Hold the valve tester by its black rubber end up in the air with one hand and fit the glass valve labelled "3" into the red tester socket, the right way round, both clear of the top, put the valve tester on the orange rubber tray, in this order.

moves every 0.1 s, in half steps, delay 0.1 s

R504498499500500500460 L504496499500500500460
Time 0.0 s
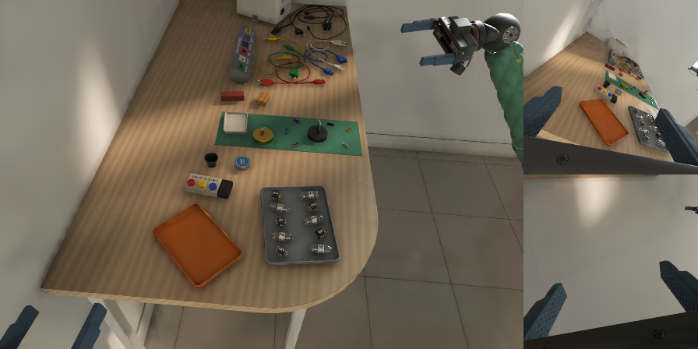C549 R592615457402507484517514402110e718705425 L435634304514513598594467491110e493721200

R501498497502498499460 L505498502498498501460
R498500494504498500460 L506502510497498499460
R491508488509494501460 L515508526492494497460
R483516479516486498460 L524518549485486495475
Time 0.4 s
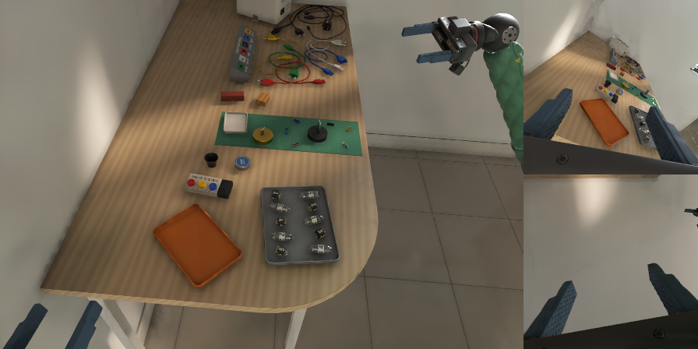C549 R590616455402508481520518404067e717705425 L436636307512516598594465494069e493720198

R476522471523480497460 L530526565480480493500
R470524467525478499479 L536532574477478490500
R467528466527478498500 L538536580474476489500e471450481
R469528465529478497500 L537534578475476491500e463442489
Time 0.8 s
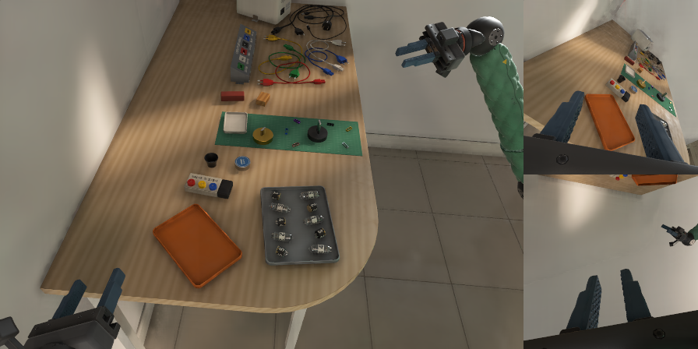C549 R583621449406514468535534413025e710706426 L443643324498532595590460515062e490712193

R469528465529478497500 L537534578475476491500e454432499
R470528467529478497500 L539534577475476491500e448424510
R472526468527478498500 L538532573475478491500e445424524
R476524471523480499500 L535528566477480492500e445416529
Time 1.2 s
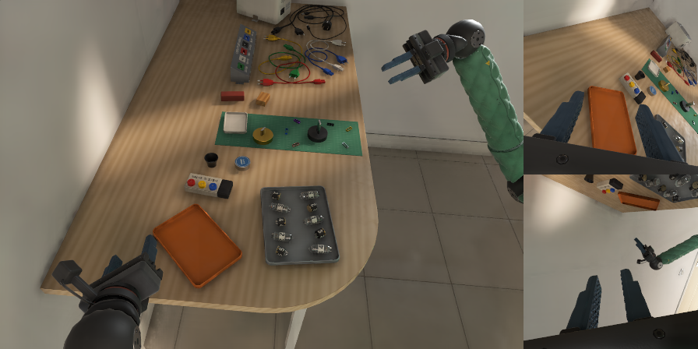C549 R577628442412523458547549427025e704706427 L449650339487548587583458536062e482701193

R476522473523482497500 L533524560480480493500e446408526
R479518474521484498500 L530522553482482492500e456436546
R482518477519486499500 L525522546483484494500
R481520480518486497500 L526522548483484494500
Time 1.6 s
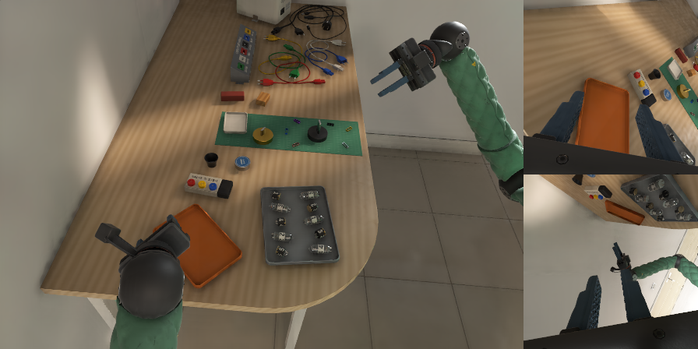C549 R571633436419532451557561445025e697705429 L456658353477563574574461555062e470684202

R476522477523482497500 L530524559480482493500
R474524474525480499500 L535528566479480491500
R473528470525480499500 L539530571477478490500
R472526468527478498500 L542530574475478491500
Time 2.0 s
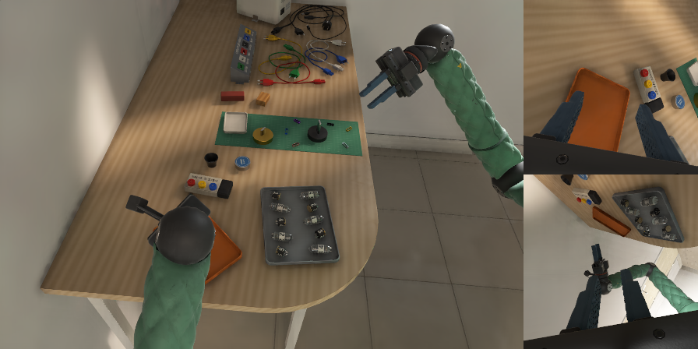C549 R565639431426542447564567463025e692703430 L461664366473574561563466570062e467687221

R471526471529478497500 L542528572475478491500
R470528469529478497500 L544530573475476491500e504504640
R470528469527478498500 L544532573475476491500e495468623
R470528469529478497500 L542530574475478491500e488438606
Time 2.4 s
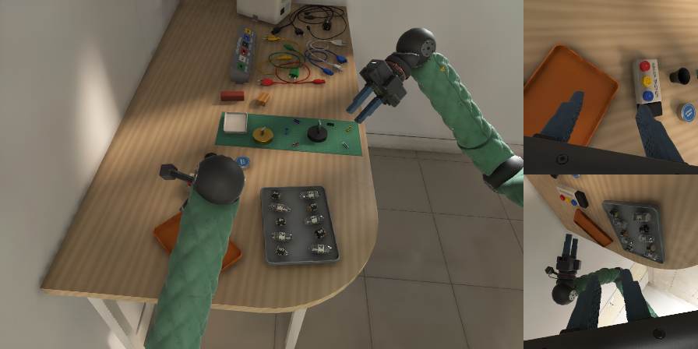C549 R557647424437556446570571492025e683699432 L471673385470588538545478587062e465687257

R470526469529478497500 L542528574474478489500e491428602
R471528471527478498500 L543528571474476489500e498428602
R470528473527478498500 L541528565477478492500e504434597
R469528471529478497500 L537524561479482491500e510442591
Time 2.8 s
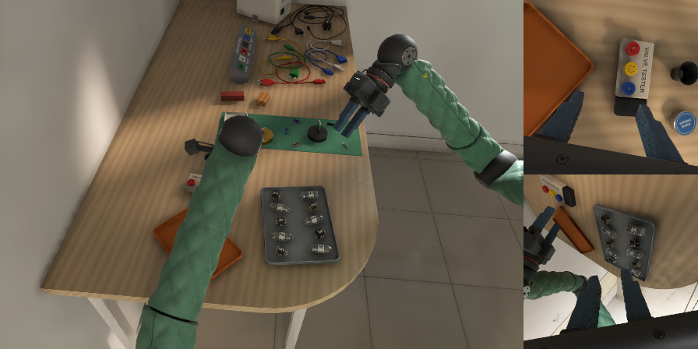C549 R550653418447567448571569516025e677696433 L479679399472594517530492595062e464675274

R469528471529478497500 L526514543486486493500e511460566
R470526473529478497500 L515504522494492496500e507474538
R468526470529478497500 L509500505497498499500
R469526471529478497500 L504498500
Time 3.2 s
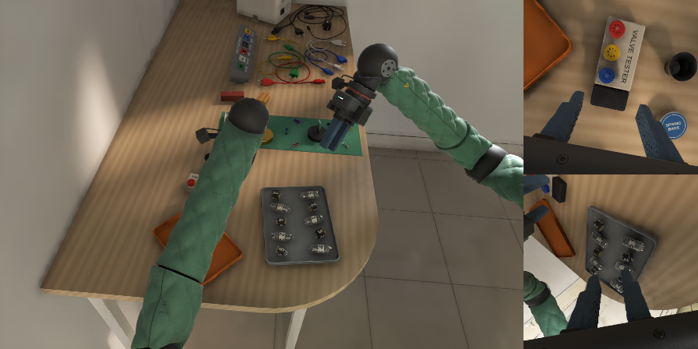C549 R542660411458580457566559546025e666691434 L483683407474597505521500598062e465664287

R468526474529478497500
R468526474528478500500e467474503
R468528474528478500500e478458511
R471526475527478498500e476458510
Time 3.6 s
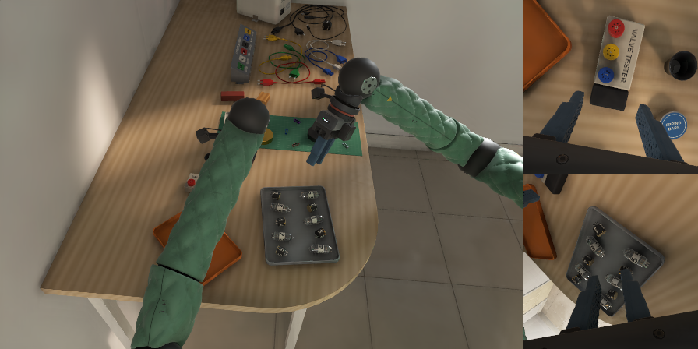C549 R534667405465589469557546568025e660683435 L483683407474597505521500598062e465664287

R471526475529478497500 L504494500
R468526474529478497500
R466524475529478497500
R467524477527480498500 L502498499
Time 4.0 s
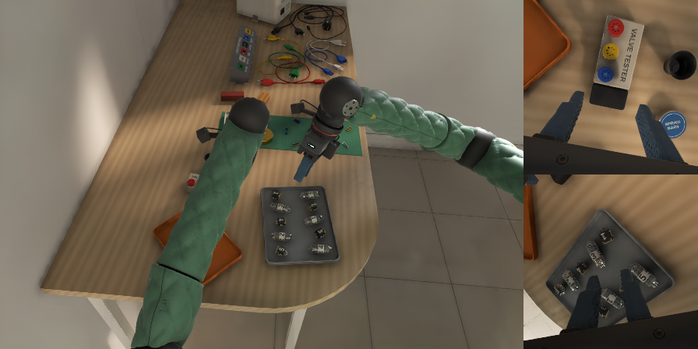C549 R527674400472595484544528585025e652677435 L483683407474597505521500598062e465663287

R467522477528478500500
R469524476528478500500
R470522478525480499500
R473518481523482497500
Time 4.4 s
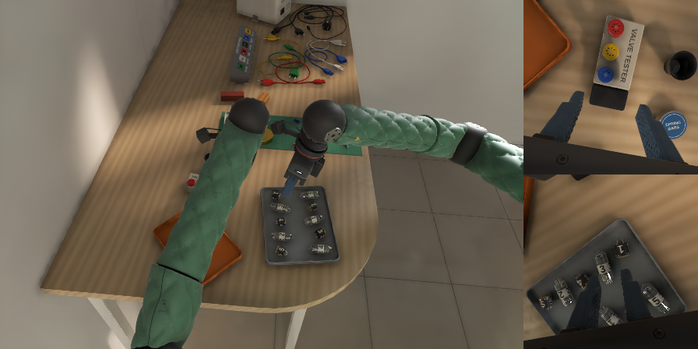C549 R520679395474597498531511594025e646673434 L483683407474597505521500598062e465664287

R481512484517486500500
R492504490509492501500e484504493
Re491510493
R502498499502500499500
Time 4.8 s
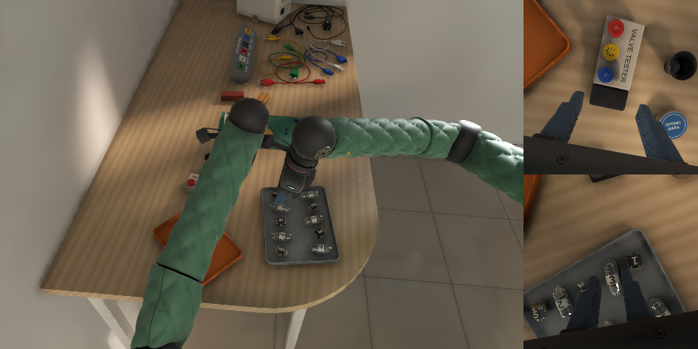C549 R516682393475597506523500597025e640670433 L483683407474597505521500598062e465664287

hold
hold
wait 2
R504496499 L504494500
R506494498 L506492500
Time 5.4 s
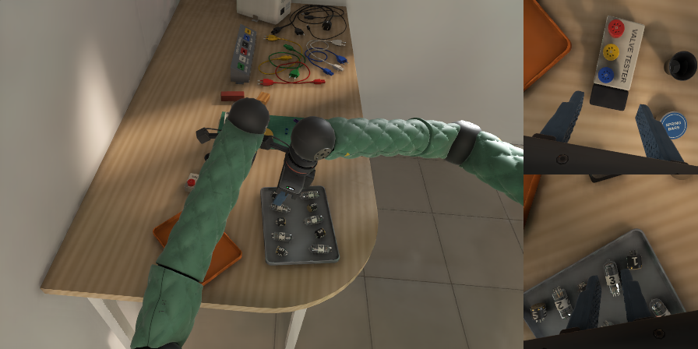C549 R516682393475597506523500597025e640670432 L483683407474597505521500598062e465663287

hold
R504496500
hold
hold
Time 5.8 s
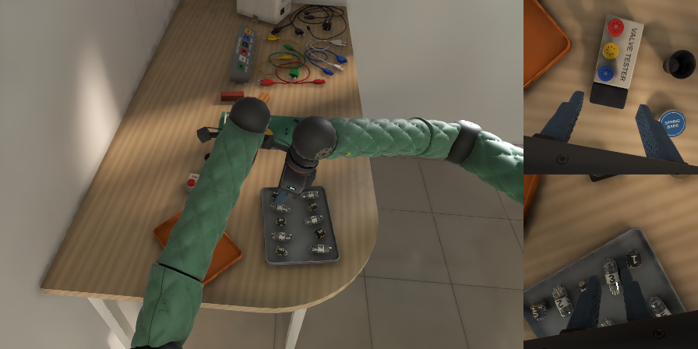C549 R516682393475597506523500597025e640670433 L484682407474597505521500598062e465663287

R502500499 L502500499
R501504497 L502504499e499492503
R499514498 L502514499e495480498
R497524499 L499522498e494476496
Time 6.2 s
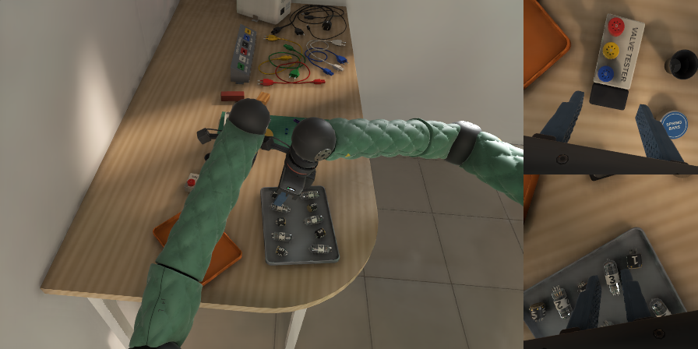C549 R516684393475597506523500597025e640671432 L484684407474597505521500598062e464661286

R497532499 L497530499e495478498
R497532499499500503500 L497532499e499498496
R498526501 L497526499e503512501
R498516501 L500518500
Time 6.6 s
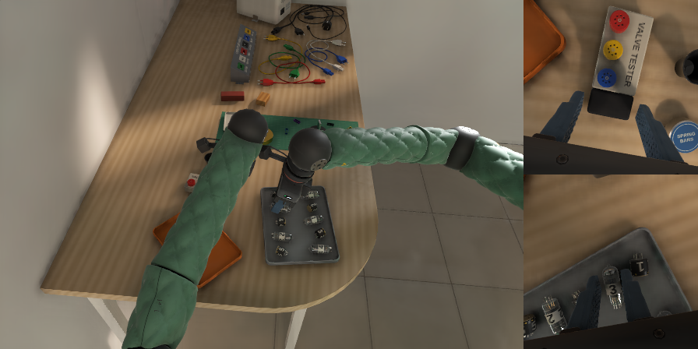C549 R515691393474596506523500597025e641675432 L483692407474597505521500598062e463658284

R502508499 L502510499500498500500
R504500499 L502502499
hold
R502498499500500500475 L502496499500500500460
L502496499500500500460
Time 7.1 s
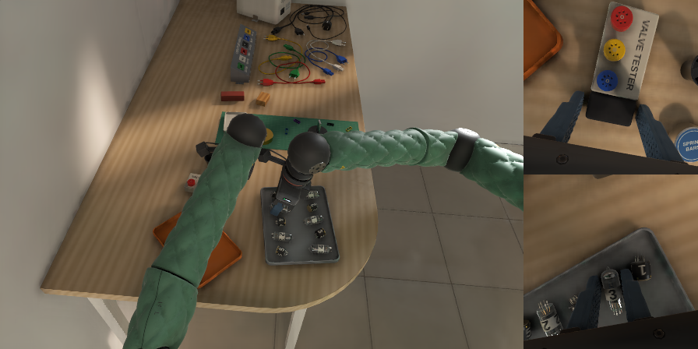C549 R515692393474596506523500597025e641676431 L482693407474597505520500598062e463659284

R502496499 L504496499500500500460
L504496499500500500460
L503496501500500500490
L503496501500500500490
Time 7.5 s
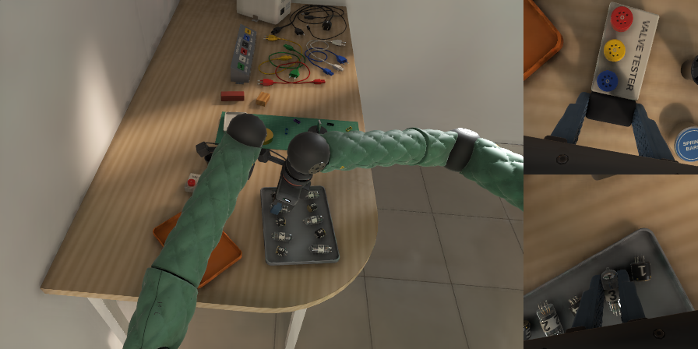C549 R514693393474596506523500597018e641676431 L482693407475597505520500598049e463659284

L504496499500500500490
hold
hold
hold
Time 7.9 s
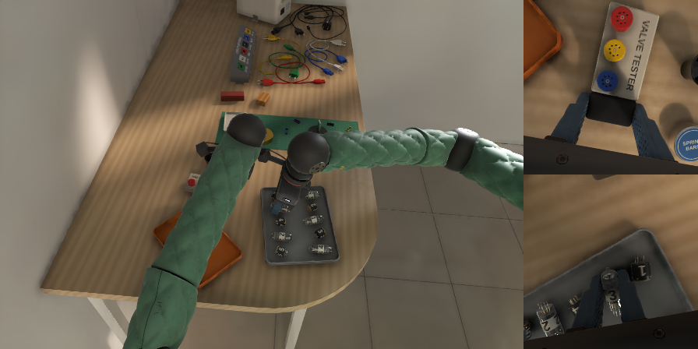C549 R514692393474596506523500597018e641676431 L482693407475597505520500598049e463659284

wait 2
R502492499 L502488499
R504482499 L502476499
R504462499 L502454499
R504444499501498502500 L504438500
R502430495499496509500e493482503 L504444500e501472513
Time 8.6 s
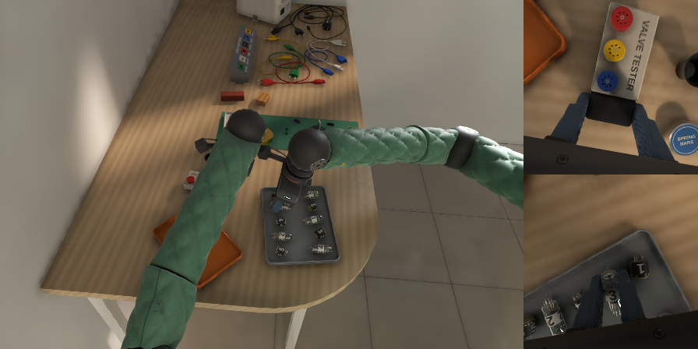C549 R515689393474596506523500597018e641674432 L482689407475597505520500598049e463657284

R501422493500492515500e501488504 L502464499500502500500e497470510
R502430488498488522500 L502480499496512501500e499466507
R505442481498484529500 L502492499493528503500e499480503
R510456472500482532500 L503496501486554503500e500484506
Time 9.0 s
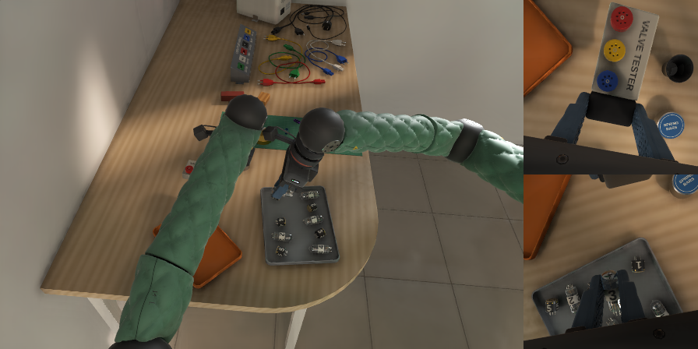C549 R515672391461592503516504599018e644671434 L482681407475597505527502596049e462648285

R514466464498482533500 L504496499480576504500
R517468461497482531500 L502494499478586504500
R520468458498482533500 L502494499478592504500
R520468458500484532500 L502496499477590507500
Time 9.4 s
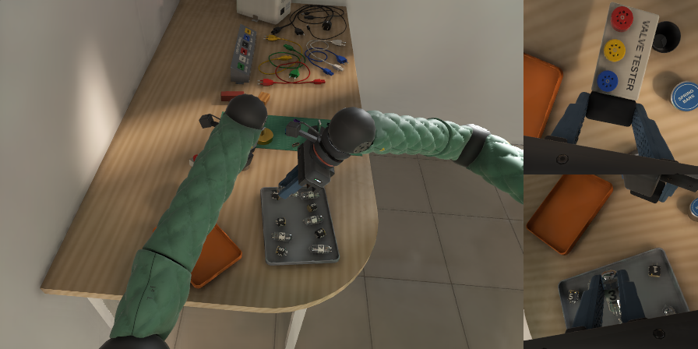C549 R517665383440580495500506600018e652678435 L482681407475597505575516564049e461644284

R517470463499484530500 L502498499477590507500
R513468469497482531500 L502496499476590505500
R511468474498482533500 L502496499476590505500
R505466481498482533500 L504496499476590505500
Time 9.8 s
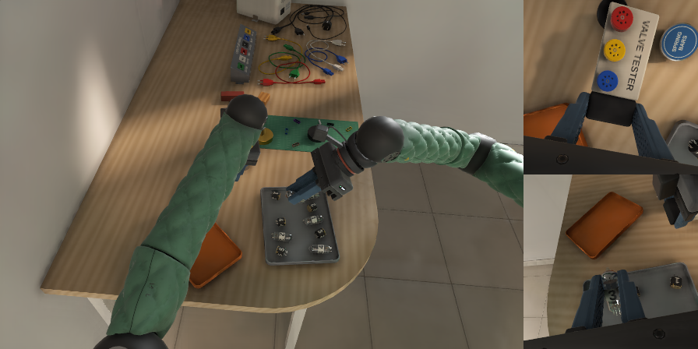C549 R520659376426566487488506599018e657684434 L482681407475597505597525506049e461641284

R501466487497482531500e524548484 L504496499476590505500
R497468493497482531500e523550482 L502496499476592505500
R496468495500484532500 L501502497476588505500
R495470498499486530500e522526491 L502500499483564505500
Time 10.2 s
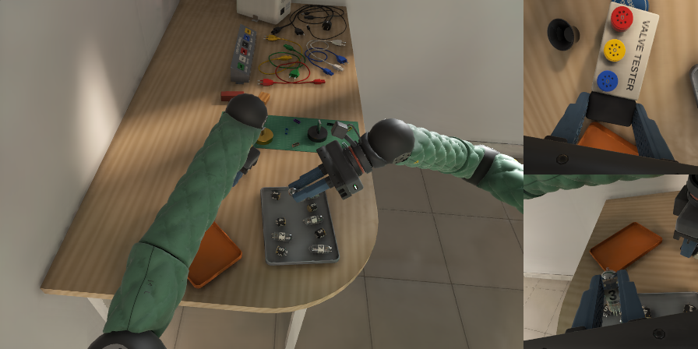C549 R520651373414544474472502596018e664695431 L482680407475597506570522432049e460637282

R495472498500486526500e540464525 L502498499487544505500
R496474500500486522500e556396553 L503498497490526502500
R496478501499488518500e555370556 L504496494496514500500
R496482506498492516500e546368546 L504490494503504497500
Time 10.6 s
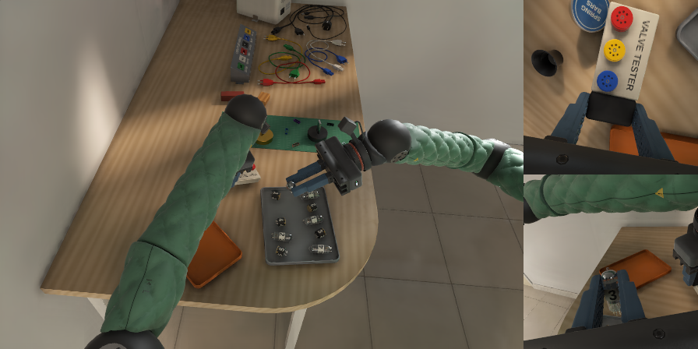C549 R518647372410529466463496593018e671685437 L482681407476597506546517413049e460636282

R495484504499492513500e535362538 L503488492504502494500
R498484505500492511500e529358529 L503488492504502494500
R497486503500494511500e514352518 L503488492504502494500
R494488496500492511500e503348512 L504486490503504492500e497504493
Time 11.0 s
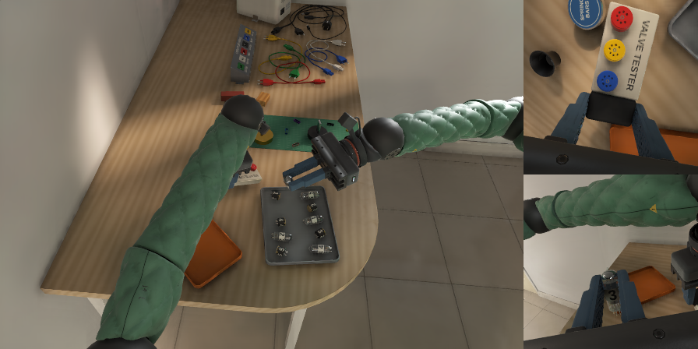C549 R517643374410517459458493590018e680647446 L482679405480598509544517412049e459636278

R495490498499494507500e496344500 L504486490503504492500
R499488509499496507500e492340490 L504486490505504491500
R498490512501496508500e488358486 L504488490505504491500
R497488508501496508500e480376482 L503484490503502492500
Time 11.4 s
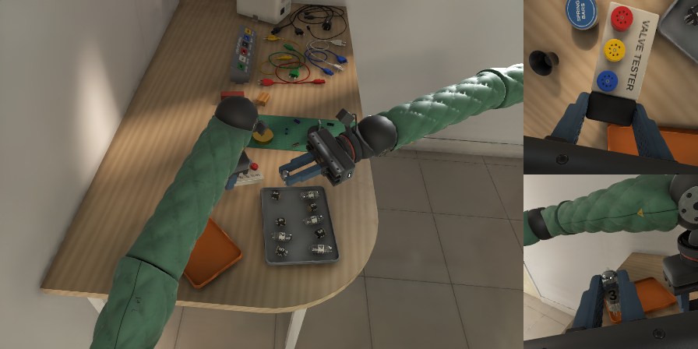C549 R515641375411511456455491589018e681626446 L483678403485598512543517411049e459636275

R497490508501498508500e474392478 L504488490503502492500
R490480519499494513500e470414480 L506478483507506486500
R479474528500488522500e458442482 L507468469513510478500e492526458
R474478532500488522500e455464485 L507460463517512472500e492534447
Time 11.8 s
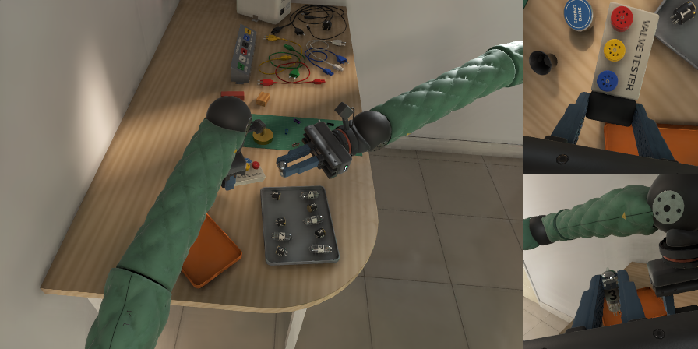C549 R512638380413502451452486586018e676603442 L483673400496598517541518410049e457638266

R473486535501492513500 L506460461516514470500
R477492533500498506500 L507460463516514470500
R481494529 L509456464516512470500
R484504524 L509462468514510475500
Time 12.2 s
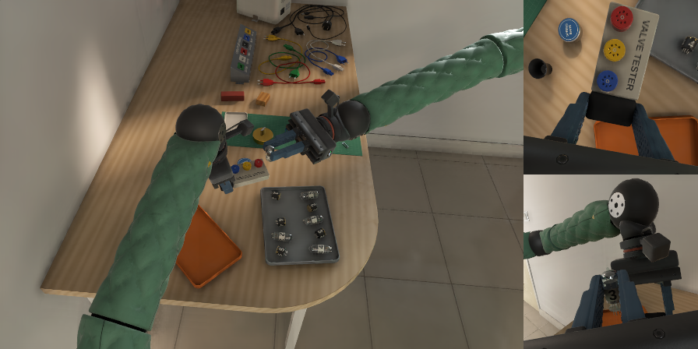C549 R506636387415495447449481584018e671599440 L484665392519594529536521409049e455643252

R483514516 L506468476510508481500
R486518508 L503482486504506490500
R493512503 L502492495502502495500
R498504501 L504496499
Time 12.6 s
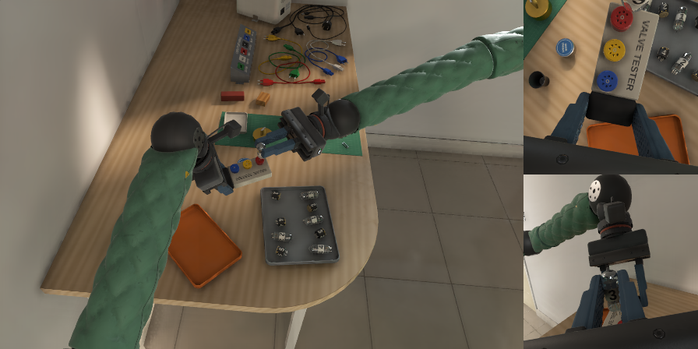C549 R502639390415494447449481584018e668601440 L485660387532589533533522408049e455644247

hold
hold
hold
hold
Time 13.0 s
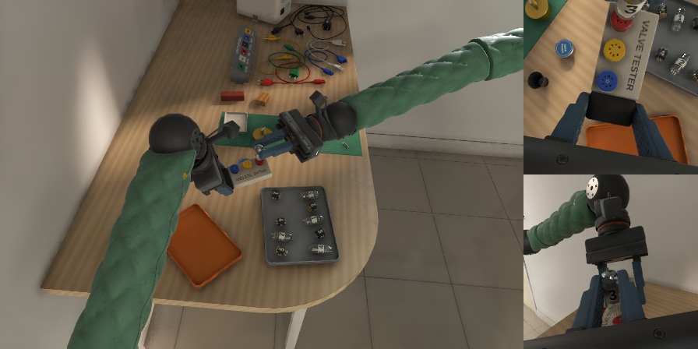C549 R502639390415494447449481584018e667602440 L485660387532588533534522409049e455644247

R503498501
R503500501498498501500
R503502501
R503504501500498500500
R503504501
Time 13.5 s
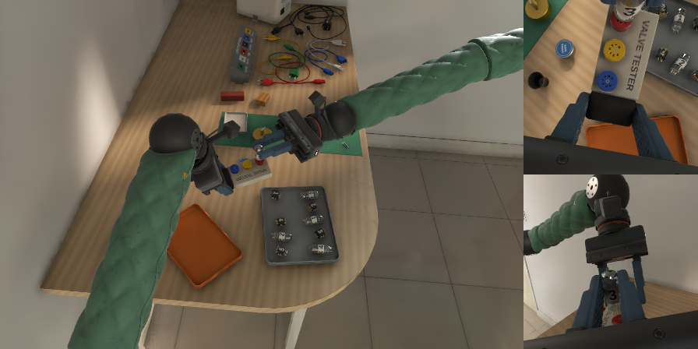C549 R502640391416494447448482584018e667602440 L485660387532589533534522409049e455644247

R503502501
R503504501
R504504500
R504504500
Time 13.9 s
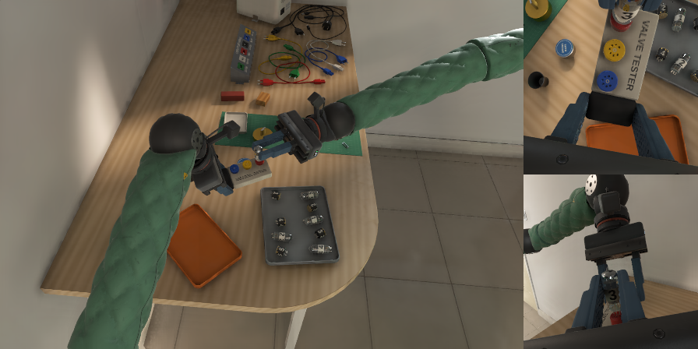C549 R502641391416494446448482583018e666602440 L485661387532589533534522409049e455644247

hold
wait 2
R502500499
R502502499
L504492499
